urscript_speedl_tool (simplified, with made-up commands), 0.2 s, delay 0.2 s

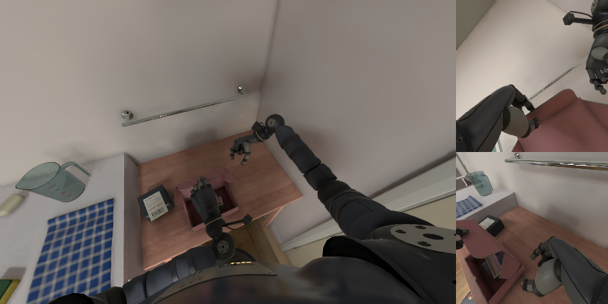R 44 562 396, -26 77 -58, -73 23 64, 27, tips 15 18 125, 15 75 125, 7 44 74, -10 40 66, -22 39 59. L -95 525 264, -38 47 80, 20 88 -42, 2, tips 15 -34 124, 16 -59 126, 6 -45 64, -10 -42 57, -22 -41 51. Base. Head -10 52. Camera 762, 0 79 62, 100 0 0

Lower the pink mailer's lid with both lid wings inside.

right: speedl(in_tool([0.000, 0.000, 0.000, 0.00, 0.00, 0.00]), a=5)
right: rq_move(184)
right: set_thumb([0.000, 0.000, 0.000])
right: set_index([0.000, 0.000, 0.000])
right: set_middle([0.000, 0.000, 0.000])
right: set_ring([0.000, 0.000, 0.000])
right: set_little([0.000, 0.000, 0.000])
left: speedl(in_tool([0.000, 0.000, 0.000, 0.00, 0.00, 0.00]), a=5)
left: rq_move(139)
left: set_thumb([0.000, 0.011, 0.001])
left: set_index([0.002, -0.015, 0.002])
left: set_middle([0.000, 0.000, 0.025])
left: set_ring([0.000, 0.002, 0.006])
left: set_little([-0.005, -0.004, 0.000])
set_base([0.000, 0.000, 0.00])
set_head([0.00, 0.00])
